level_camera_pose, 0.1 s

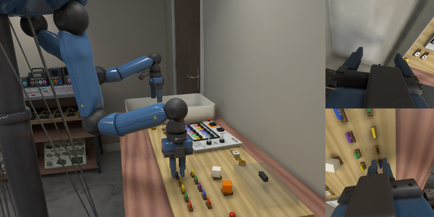R 32 461 791, 0 100 0, -98 0 -17, 19. L -51 363 1454, 0 100 0, 36 0 -93, 94. Base. Camera 497, -1 28 96, 100 4 0
R508615448500600500402500483019 L487591613500600500536500407094 B500500500

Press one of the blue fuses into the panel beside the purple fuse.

R508615448500600500402500483000
